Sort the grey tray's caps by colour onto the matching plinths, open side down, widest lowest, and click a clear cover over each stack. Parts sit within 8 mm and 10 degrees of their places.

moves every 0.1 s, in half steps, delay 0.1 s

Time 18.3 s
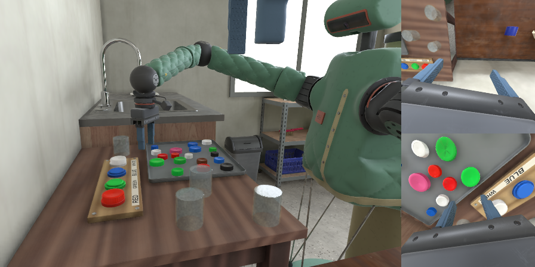C514 R460563453499600500472499404057e507479568 L513496316500600500506500400110e611498261

R587502568501514499500e537496563
R590506568500514497500e540500566
R588510566499512499500e542506567
R586512566500512500500e542508564
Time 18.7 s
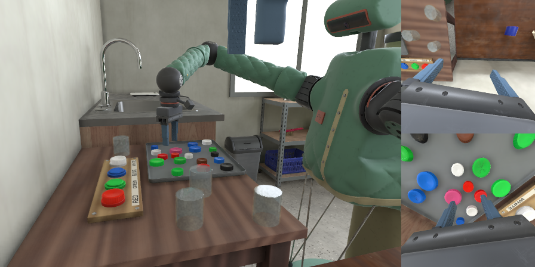C514 R478564467500600500463500407057e517478584 L513496315500600500506500400110e611498260

R580518561501510499500e537514558
R571520553501508499500e532516548
R550522537501506499500e519516530
R527518521e505512512
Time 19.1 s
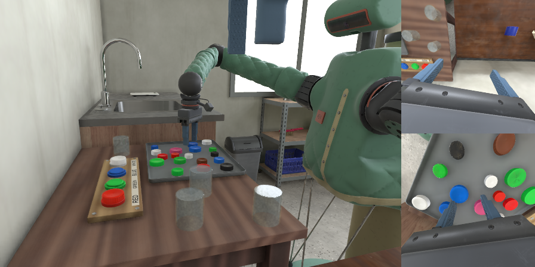C514 R496568481499600500456500410057e527480599 L513496315500600500506500400110e611498260

R510512509
hold
R501498501
hold
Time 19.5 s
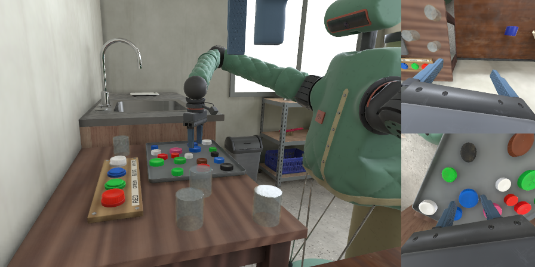C514 R498571482500600500455500411057e528481600 L512496315500600500506500400110e611498260

R501500501
R501512501
R501522501
R501520501
R501510501
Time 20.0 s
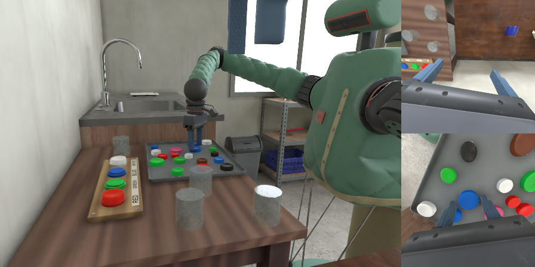C514 R498573482500600500455500411057e527482600 L513496315500600500506500400110e611498261

hold
hold
R501498501499500501485
hold
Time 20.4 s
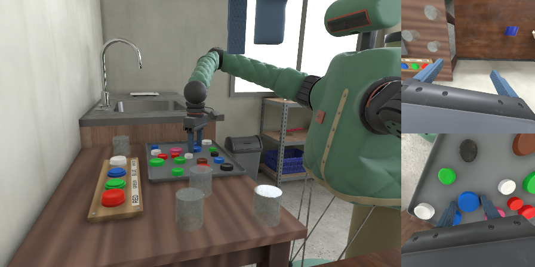C514 R498575482500600500455500411057e526483600 L513496315500600500506500400110e611498260

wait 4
R503498503500500500495
hold
hold
hold
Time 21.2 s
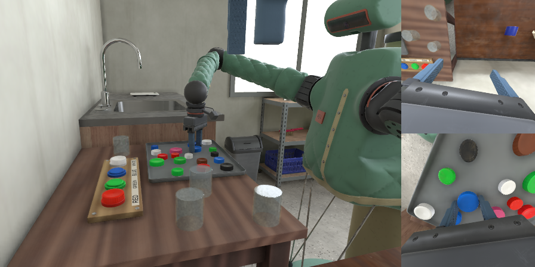C514 R498575482500600500455500411047e527483600 L513496315500600500506500400110e611498260

R501482501
R499466499
R486462485500496500500e489482479
R471466466500492500500e474480460
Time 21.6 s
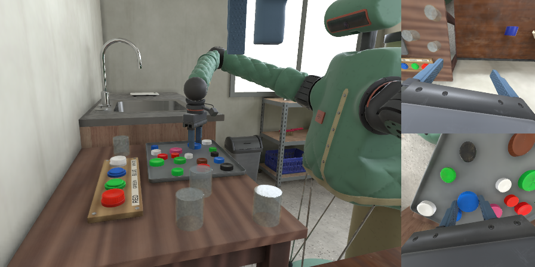C514 R497571482500600500455500410047e527482600 L513496315500600500506500400110e611498260

R452470443500488500500e456484439
R441476428500484500500e444490422
R434482421500480500500e440496417
R434486421499478501500e443500414
